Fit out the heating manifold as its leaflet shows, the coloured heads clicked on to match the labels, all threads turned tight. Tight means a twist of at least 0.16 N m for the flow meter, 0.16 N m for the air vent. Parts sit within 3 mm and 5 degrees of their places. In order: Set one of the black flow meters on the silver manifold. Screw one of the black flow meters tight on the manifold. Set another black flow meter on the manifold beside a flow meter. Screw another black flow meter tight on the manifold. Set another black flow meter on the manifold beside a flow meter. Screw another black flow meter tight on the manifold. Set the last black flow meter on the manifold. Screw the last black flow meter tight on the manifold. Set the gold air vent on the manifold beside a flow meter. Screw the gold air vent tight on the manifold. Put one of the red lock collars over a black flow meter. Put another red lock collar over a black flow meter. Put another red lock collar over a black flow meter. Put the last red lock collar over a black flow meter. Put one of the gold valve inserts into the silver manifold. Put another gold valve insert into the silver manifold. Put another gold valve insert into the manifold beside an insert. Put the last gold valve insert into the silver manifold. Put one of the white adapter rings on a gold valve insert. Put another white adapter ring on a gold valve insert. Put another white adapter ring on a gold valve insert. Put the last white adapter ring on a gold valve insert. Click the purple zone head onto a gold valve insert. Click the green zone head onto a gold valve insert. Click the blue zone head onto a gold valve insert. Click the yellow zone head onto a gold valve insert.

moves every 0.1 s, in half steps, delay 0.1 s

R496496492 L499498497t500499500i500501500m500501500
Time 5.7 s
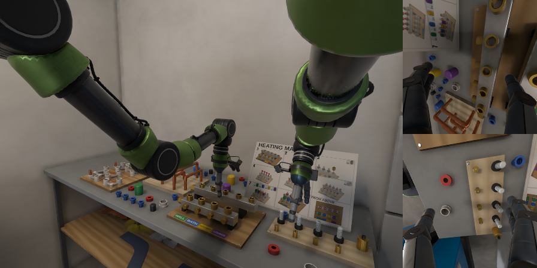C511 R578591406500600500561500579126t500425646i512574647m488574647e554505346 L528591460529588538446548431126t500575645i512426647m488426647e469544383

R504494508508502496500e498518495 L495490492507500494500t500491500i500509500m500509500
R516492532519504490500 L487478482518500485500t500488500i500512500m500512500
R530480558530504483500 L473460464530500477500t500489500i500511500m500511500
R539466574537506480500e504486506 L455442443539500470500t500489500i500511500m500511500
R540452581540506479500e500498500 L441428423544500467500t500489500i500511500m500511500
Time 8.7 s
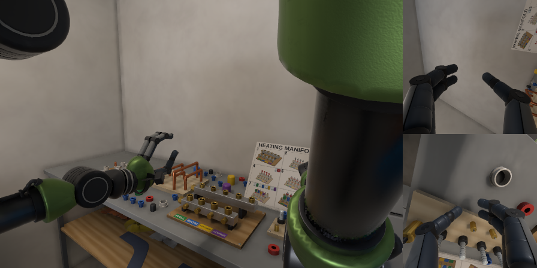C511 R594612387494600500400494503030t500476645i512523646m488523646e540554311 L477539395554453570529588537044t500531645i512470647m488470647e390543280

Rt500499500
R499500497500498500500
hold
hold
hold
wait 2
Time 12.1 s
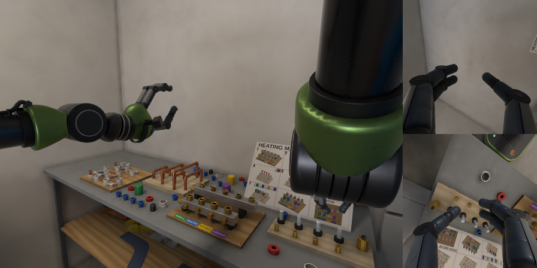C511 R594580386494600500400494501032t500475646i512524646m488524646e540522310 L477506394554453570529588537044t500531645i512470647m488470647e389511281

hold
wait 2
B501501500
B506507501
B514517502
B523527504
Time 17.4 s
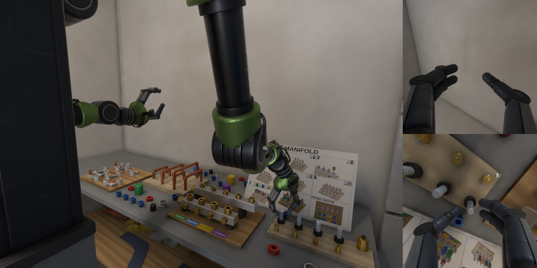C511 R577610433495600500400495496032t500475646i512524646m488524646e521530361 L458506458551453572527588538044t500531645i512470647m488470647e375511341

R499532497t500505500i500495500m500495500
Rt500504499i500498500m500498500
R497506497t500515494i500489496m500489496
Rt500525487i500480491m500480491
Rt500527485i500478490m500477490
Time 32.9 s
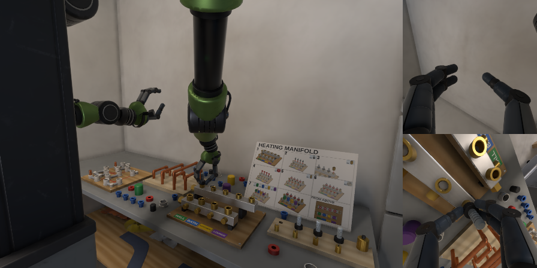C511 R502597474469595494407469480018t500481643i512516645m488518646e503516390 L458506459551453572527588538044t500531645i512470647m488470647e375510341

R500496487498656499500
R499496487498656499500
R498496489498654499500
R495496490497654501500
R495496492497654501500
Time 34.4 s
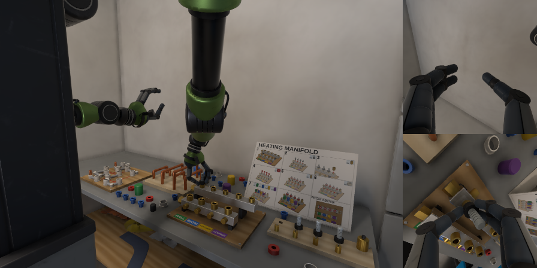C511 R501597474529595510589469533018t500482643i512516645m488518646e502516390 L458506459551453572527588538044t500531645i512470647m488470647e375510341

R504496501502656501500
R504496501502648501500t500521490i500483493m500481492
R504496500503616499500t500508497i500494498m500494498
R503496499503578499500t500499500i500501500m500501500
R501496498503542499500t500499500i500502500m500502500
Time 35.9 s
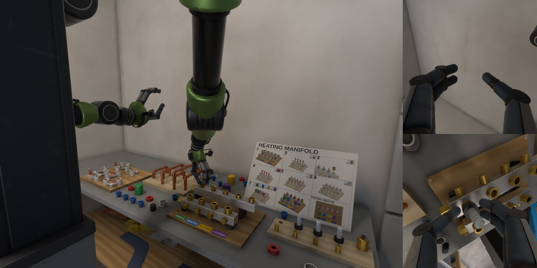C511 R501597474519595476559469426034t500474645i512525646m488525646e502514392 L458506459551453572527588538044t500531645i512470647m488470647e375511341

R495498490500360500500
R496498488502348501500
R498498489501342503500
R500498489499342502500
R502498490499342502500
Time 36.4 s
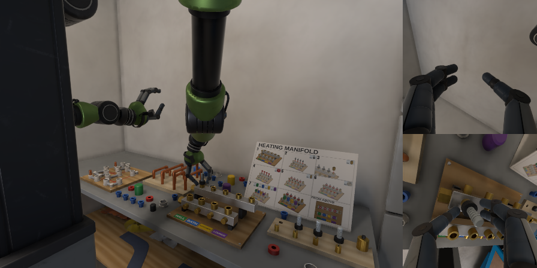C511 R501597473531595496594468486035t500474645i512526647m488526646e502516389 L458506459551453572527588538044t500531645i512470647m488470647e375511341

R502500490499342502500
R503500491497342501500
R503498491498342499500
R505498491498342499500
R507498494498342499500
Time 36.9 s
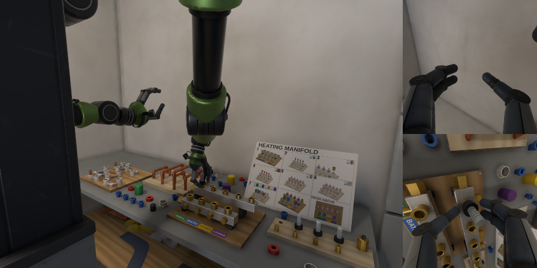C511 R502597473516595527550468581035t500474645i512526647m488526646e502517388 L458506459551453572527588538044t500531645i512470647m488470647e375511341

R508498495498342499500
R508498496498342499500
R507498498498342499500
R506498500498340499500
R506498502499340497500
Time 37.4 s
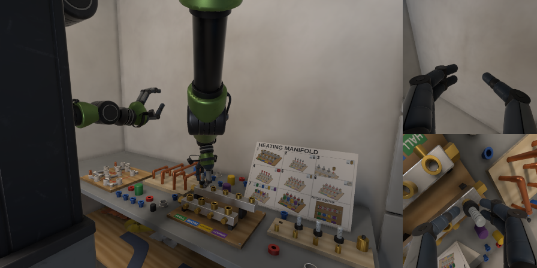C511 R502597473484595528455468583035t500474645i512526646m488526646e503517389 L458506459551453572527588538044t500531645i512470647m488470647e375511341

R506498502499340497500
R503498503501342498500
R503498503501342498500
R500498504501342498500
R500498504501342498500t500504500i500495500m500496500
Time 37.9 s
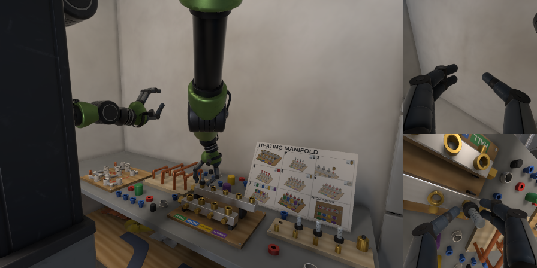C511 R502597474468595500405468501035t500474645i512526647m488526646e503515391 L458506459551453572527588538044t500531645i512470647m488470647e375511341

R498498506503342499500
R496498505503342499500
R496498505503342499500t500504500i500495500m500496500
R497498503503372499500t500499500m500496500
R499500502503424499500
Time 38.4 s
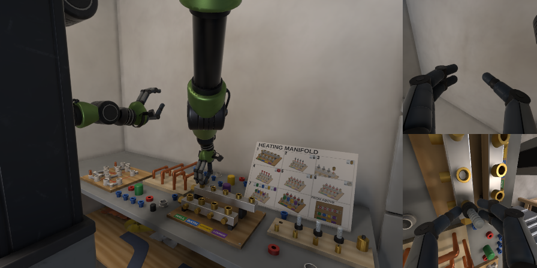C511 R502597474485595472453468418027t500477645i512521646m488522646e503514392 L458506459551453572527588538044t500531645i512470647m488470647e375511341

R501500498502494501500t500503499i500498499m500499500
R506498496502562501500t500516495i500489496m500490497
R509498493502610501500t500527488i500480492m500481493
R509498493500638500500t500526488i500480492m500481492
R508498490500650500500t500528486i500479491m500480491
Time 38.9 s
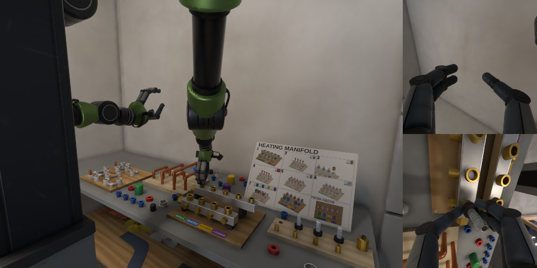C511 R502597474486595472457469415020t500480644i512517646m488518646e503514392 L458506459551453572527588538044t500531645i512470647m488470647e375511341

R506498489501654498500i500479490m500479490
R507498488501654498500m500479491
R505498487499654497500i500479491
R502496488498654499500
R502496488498656499500
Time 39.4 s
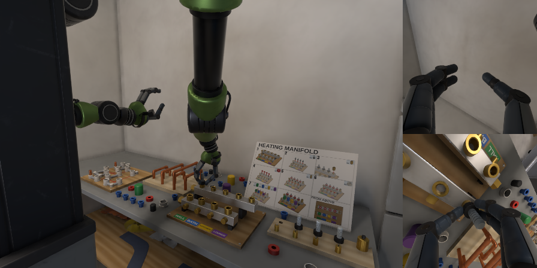C511 R502597474469595497405469490019t500481644i512516645m488518646e503516390 L458506459551453572527588538044t500531645i512470647m488470647e375510341

R500496487498654499500
R498496489498654499500
R497498490498654499500
R495498490499654502500t500525488
R495496492499654502500
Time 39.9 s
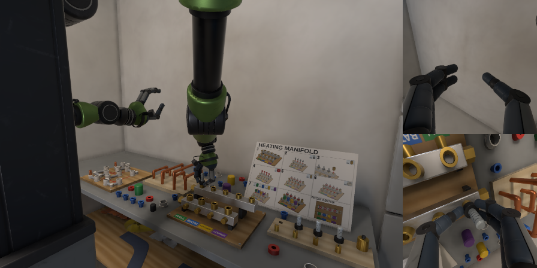C511 R502597473482595525443469576018t500482643i512516646m488518646e503517389 L458506459551453572527588538044t500531645i512470647m488470647e375510341

R494496493499654502500
R495498496499656502500
R495496496499656502500
R494496498499656502500t500524488i500480491m500480491
R496498499499656502500
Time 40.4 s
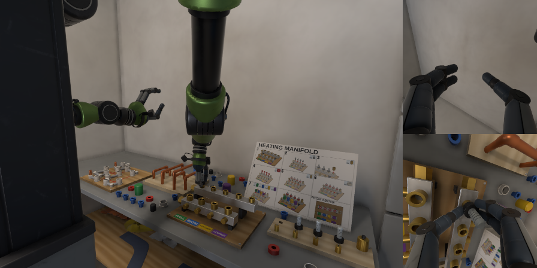C511 R501597473512595529536468588019t500482644i512517646m488518646e502517388 L457506459551453572527588538044t500531645i512470647m488470647e375511341

R497498501501656503500
R497498501501656503500
R499496502501656503500
R501498503501656503500
R503498503502656501500t500526487i500479490m500480491
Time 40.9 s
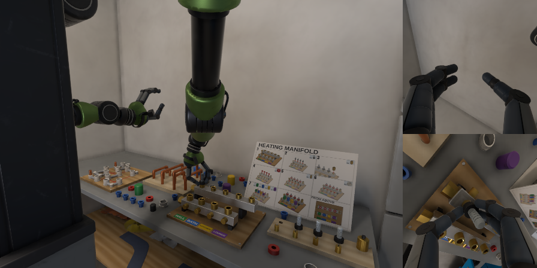C511 R501597474531595504594468515019t500481644i512516646m488517646e502515390 L457506459551453572527588538044t500531645i512470647m488470647e375510341

R504498501504656501500
R504498501504634501500t500514495i500489496m500490496
R502498501504598501500t500501500i500500501m500500501
R501498498503558499500t500499500i500502500m500502500
R501498498503530499500t500498500i500503500m500503500
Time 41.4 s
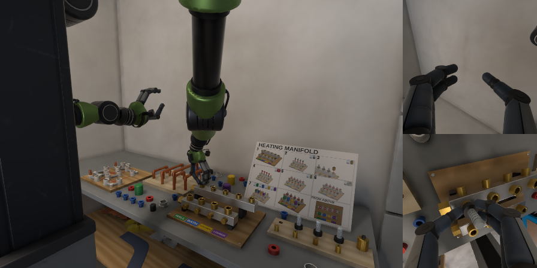C511 R501597474521595478567469432020t500480644i512516646m488518646e502514392 L458506459551453572527588538044t500531645i512470647m488470647e375510341

Rt500498499i500504499m500504499
Rt500498500m500504500
Rt500498500i500503500
hold
Ri500504501m500502501
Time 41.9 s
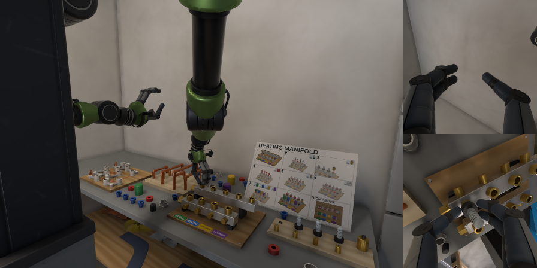C511 R501597474519595476557469424029t500476644i512521645m488522646e502514391 L458506459551453572527588538044t500531645i512470647m488470647e375511341

Rt500499501i500504501m500503501
Rt500498501i500504501
R499498497m500502500
hold
Rm500501500
hold
R501498498
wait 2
R500498496500452500500
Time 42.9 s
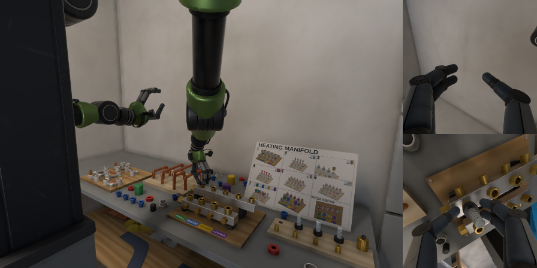C511 R501597475519595476557469424035t500473645i512526647m488526646e502514392 L458506459551453572527588538044t500531645i512470647m488470647e375511341

R496498492500406500500
R495498490500366500500
R495498490500350500500
R497498490500344500500
R499498491499342502500
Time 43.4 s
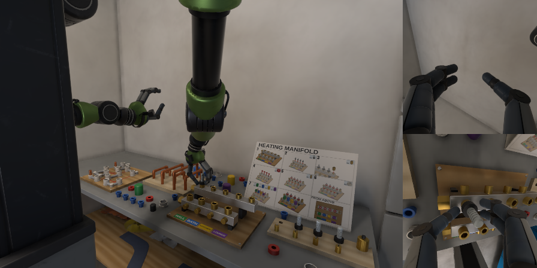C511 R501597474528595487585469458035t500473645i512526647m488526646e502515390 L458506459551453572527588538044t500531645i512470647m488470647e375511341

R500498489499342502500
R502498490499342502500
R503498491499342502500
R503498491497342501500
R506498489497342501500
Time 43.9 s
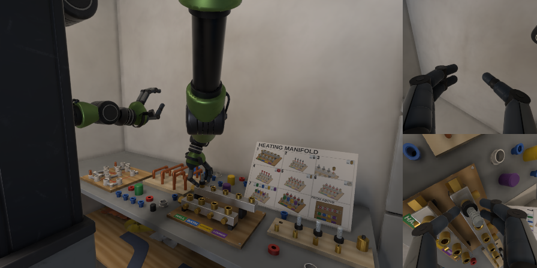C511 R501597473524595521572468561035t500473645i512526647m488526646e502517389 L458506459551453572527588538044t500531645i512470647m488470647e375511341

R505498491498342499500
R507498494498342499500
R508500496498342499500
R508498496498342499500
R507498498498342499500
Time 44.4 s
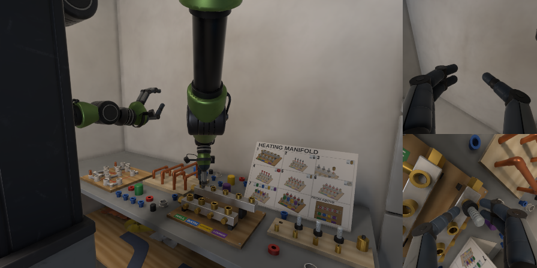C511 R502597473494595531482468593035t500473645i512526647m488526646e503517389 L458506459551453572527588538044t500531645i512470647m488470647e375511341

R506498500499342497500
R506498502501342498500
R505498504501340498500
R503498503501340498500
R502498505501340498500
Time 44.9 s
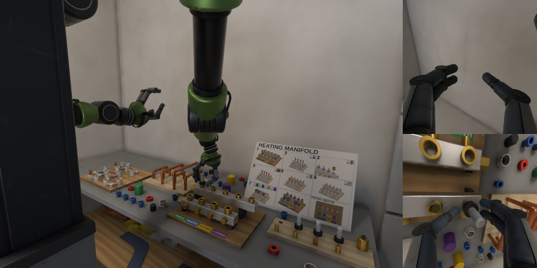C511 R502597474470595510410468531035t500473645i512526647m488526646e503515390 L458506459551453572527588538044t500531645i512470647m488470647e375511341

R500498504501342498500t500503500i500496500m500496500
R499498504501342498500t500511500i500489500m500489500
R496498505503342499500t500507499i500494499m500494499
R496498505503342499500t500501500i500498500m500498500
R494498504504352500500t500504499i500497499m500497499
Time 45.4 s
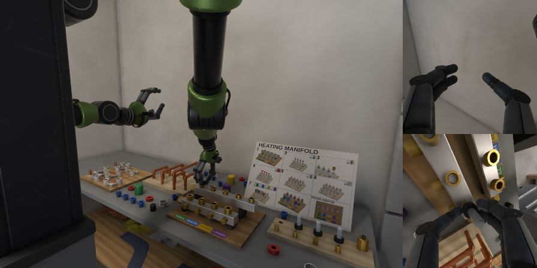C511 R502597474477595478430468437023t500479645i512519647m488519647e503514392 L458506459551453572527588538044t500531645i512470647m488470647e375511341

R497498503504396500500t500517494i500487496m500487496
R500500500503456499500t500528487i500478491m500478491
R503500497502528501500t500531483i500475489m500475489
R506498496500582500500t500525488i500479491m500479491
R507498492500618500500t500520491i500483493m500482493
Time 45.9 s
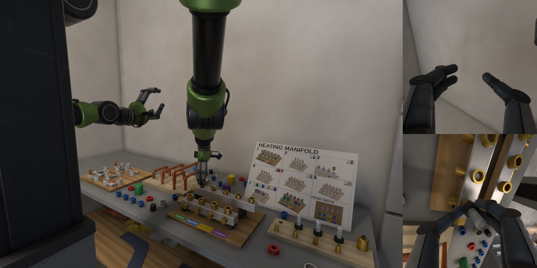C511 R502597475493595470477469408019t500482644i512517646m488518646e502514392 L458506459551453572527588538044t500531645i512470647m488470647e375510341

R507498492500634500500t500521491i500482493m500480493
R508498490500642500500m500481493
R506498489501644498500t500523490i500481492m500479492
R504498489501644498500t500522490m500480492
R504498489499644497500i500482493
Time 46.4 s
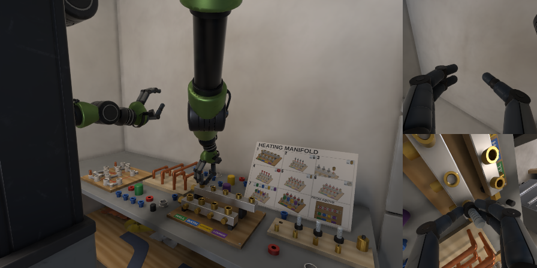C511 R502597474472595486416469456019t500482644i512517646m488518646e503515391 L458506459551453572527588538044t500531645i512470647m488470647e375510341

R502498490498642499500t500520492i500483494m500482493
R502498490498642499500t500522490i500482493m500481492
R500498489500642500500t500521491
R500498489498636499500t500523489i500481492m500479491
R501498492498602499500t500526488i500479491m500476490
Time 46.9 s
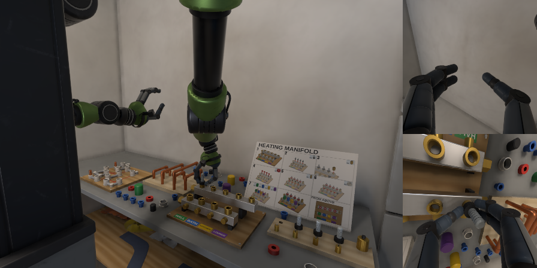C511 R502597473472595514415469543018t500482644i512516646m488518646e503516389 L458506459551453572527588538044t500531645i512470647m488470647e375510341

Rt500528485i500478489m500472487
R504498500500528500500t500526487i500479491m500470486
Rt500526487m500468485
Ri500480491
hold
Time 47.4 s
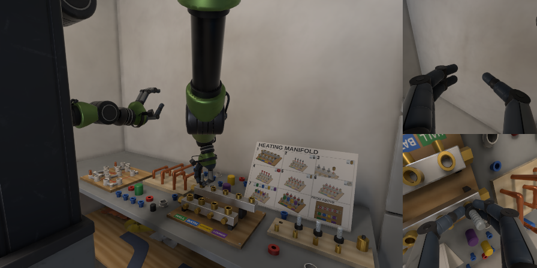C511 R501597472481595523441470575016t500484643i512513645m488521647e502517389 L457506459551453572527588538044t500531645i512470647m488470647e375511341

Rt500520491i500485493m500475489
R507498503502494501500t500507497i500495498m500491497
R509498503502488501500t500499500i500501500m500501500
R509498503502488501500t500498500i500502500m500502500
Rt500497500i500503500m500502500
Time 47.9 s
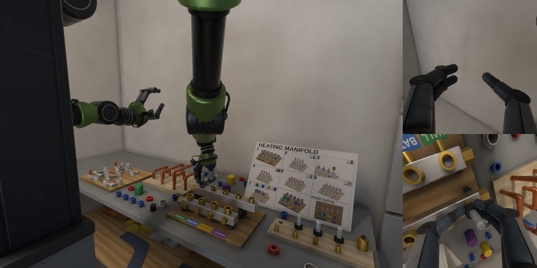C511 R502597472481595523440470574018t500483643i512515646m488522647e502517389 L457506459551453572527588538044t500531645i512470647m488470647e375511341

Rt500496500i500503500m500503500
Rt500492501i500510500m500504499
Rt500493502i500512501
R505494504i500511500m500501499
R501480498t500497502i500505501
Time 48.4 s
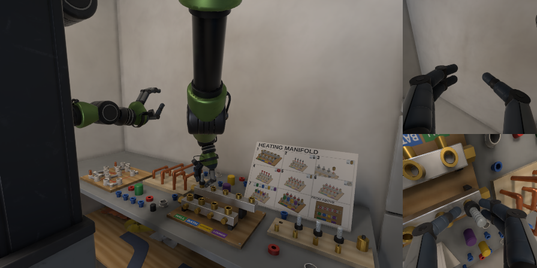C511 R503597473480595523438470572035t500475644i512526646m488528647e503516389 L458506459551453572527588538044t500531645i512470647m488470647e375511341

R500458496t500498501i500500501m500499500
R505434493500498500500i500498500
R515418488500496500500t500501500i500496500m500497500
R539418476499490497500t500504499i500497499
R565430462497484497500t500512497i500492498m500492498
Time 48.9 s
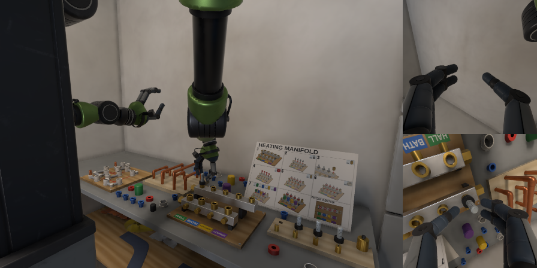C511 R504587472480595523437469571036t500473646i512527647m488526647e503518387 L458506459551453572527588538044t500531645i512470647m488470647e375510341

R592450447496476494500t500504499i500497499m500497499
R609468436496472492500t500497501i500500501m500501501
R620488429497468490500t500494502i500502501m500503501
R625502427495466490500
R625512427495462490500
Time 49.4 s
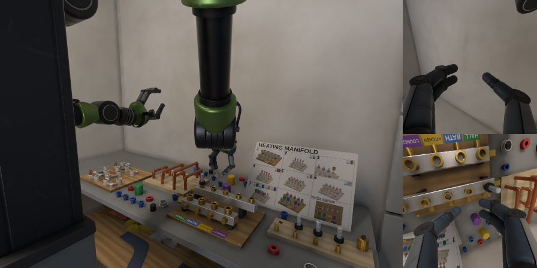C511 R522580462480596518425474560032t500475645i512524646m488524647e508524378 L458506459551453572527588538044t500531645i512470647m488470647e375511341

R625518427494460487500
R625524427494460487500
R625530427494460487500
R623534428494460487500
R623536428496460488500
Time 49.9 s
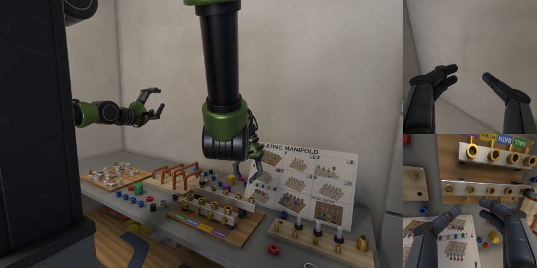C511 R547584448483598509410481539032t500475646i512524646m488524646e514528369 L458506459551453572527588538044t500531645i512470647m488470647e375511341

R620538429497460486500
R620542429497460486500
R619544431496462488500
R618548431496464488500
R614550434498468489500
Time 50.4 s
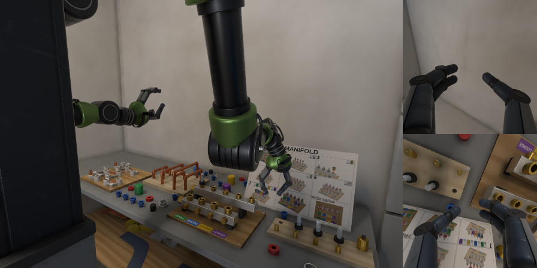C511 R570592435489599503402489514032t500475646i512524646m488524646e518531361 L458506458551453572527588538044t500531645i512470647m488470647e375511341

R607552437497472490500
R588548447499478491500
R564542460498484493500
R539528474500490496500
hold
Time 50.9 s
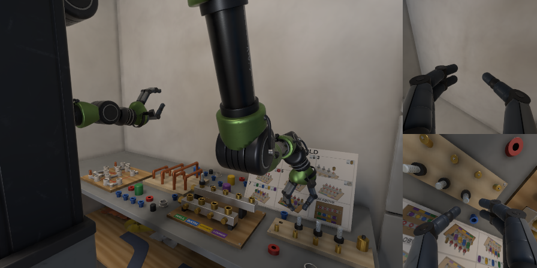C511 R588601426494600500400494498032t500475646i512524646m488524646e523531357 L458506458551453572527588538044t500531645i512470647m488470647e375511341

hold
hold
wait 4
R496500499
hold
hold
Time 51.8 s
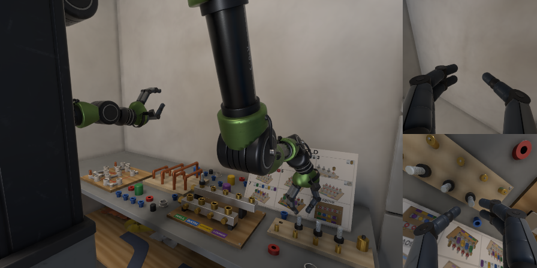C511 R590603424495600499400495496032t500475646i512524646m488524646e523531357 L458506458551453572527588538044t500531645i512470647m488470647e375511341

hold
R496522499
R496548499
R496568499
R496574499t500505500i500496500m500496500
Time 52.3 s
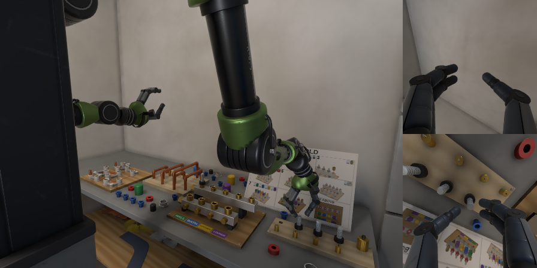C511 R590606424495600499400495496032t500475646i512524646m488524646e523531357 L458506458551453572527588538044t500531645i512470647m488470647e375511341

R496566499i500495500m500495500
R497552497t500506500
R499530497t500505500i500495500m500495500
Rt500501500i500499500m500499500
Rt500513495i500491497m500490497
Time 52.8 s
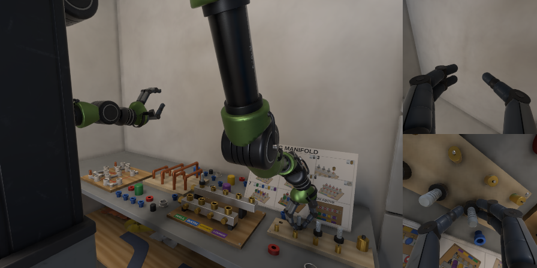C511 R590618424495600499400495496022t500480646i512520647m488520647e526529360 L458506459551453572527588538044t500531645i512470647m488470647e375511341

R497504497t500523489i500482493m500482493
Rt500528485i500478491m500478491
Rt500526486
R498498499t500527486i500478491m500477490
R496480499i500477490m500476489
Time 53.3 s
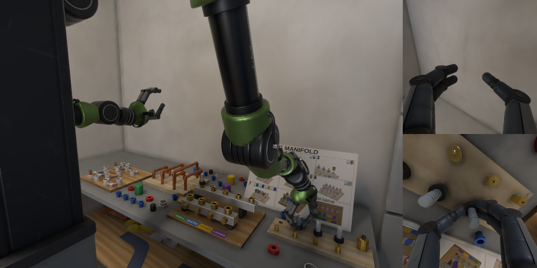C511 R590618424495600499400495496017t500484644i512518646m488519646e526529360 L458506458551453572527588538044t500531645i512470647m488470647e375511341

R496456500500498500500t500528485i500476490m500475489
R482424508500490500500
R463402518500480500500
R437396532500468500500
R413404544500456500500
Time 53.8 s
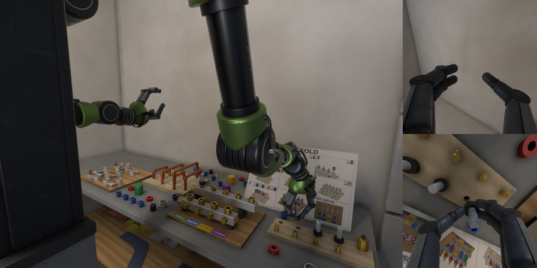C511 R587607426495600499401495490017t500484644i512518646m488519646e523531357 L458506458551453572527588538044t500531645i512470647m488470647e375511341

R394420556499446502500
R385434564499440502500
R377448567499436502500
R374458570499432502500
R369466571499430502500
